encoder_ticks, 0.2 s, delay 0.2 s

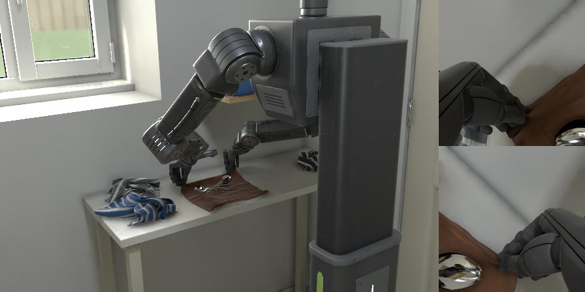R joints 34 19 -58 73 1 -51 59, 587 -97 834, 12 0 -99, 99 0 12, 0, tips 12 36 105, 18 42 105, 4 43 106, -10 38 103, -23 40 92. L joints 39 22 -69 73 4 -51 68, 585 97 834, 12 0 -99, -99 0 -12, 0, tips 13 -37 105, 19 -44 106, 4 -37 104, -10 -38 103, -24 -40 92. Torso joints 853. Base. Camera -798 792 1420, 82 -50 -29, -53 -85 -3
2431,2269,1383,2878,2064,1470,2725,0,12,36,105,18,42,105,4,43,106,-10,38,103,-23,40,92,2495,2299,1262,2882,2094,1463,2824,0,13,-37,105,19,-44,106,4,-37,104,-10,-38,103,-24,-40,92,853,0,0,2048

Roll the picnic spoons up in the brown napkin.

2394,2293,1393,2949,1981,1458,2773,0,18,74,81,15,20,93,5,32,99,-10,38,103,-24,40,92,2462,2328,1271,2951,2001,1452,2878,0,18,-77,81,15,-20,94,4,-29,99,-10,-38,103,-23,-40,92,853,0,0,2048
